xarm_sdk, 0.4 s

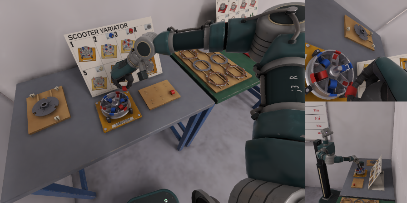R 552 -5 127, 14 -1 -99, 20 98 2, 5, tips 15 32 124, 16 60 125, 6 45 63, -10 43 56, -22 42 51. Base. Camera 126 -22 555, 59 -15 -80, -25 -97 0
arm.set_servo_cartesian([552.1, -4.7, 126.6, 178.8, 7.7, 168.3])
arm.set_gripper_position(46)
arm.move_thumb(15.2, 32.3, 123.8)
arm.move_index(15.6, 60.5, 125.2)
arm.move_middle(6.2, 44.6, 62.7)
arm.move_ring(-10.0, 42.5, 56.0)
arm.move_little(-22.0, 42.1, 51.0)
base.move(0.0, 0.0, 0.0)

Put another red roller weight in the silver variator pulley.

arm.set_servo_cartesian([557.4, 40.6, 104.6, 180.1, 0.7, 162.7])
arm.set_gripper_position(0)
arm.move_thumb(16.2, 41.4, 121.3)
arm.move_index(17.0, 50.9, 122.1)
arm.move_middle(6.1, 44.6, 62.6)
arm.move_ring(-10.0, 43.0, 55.5)
arm.move_little(-21.5, 41.8, 51.0)
base.move(0.0, 0.1, 0.0)
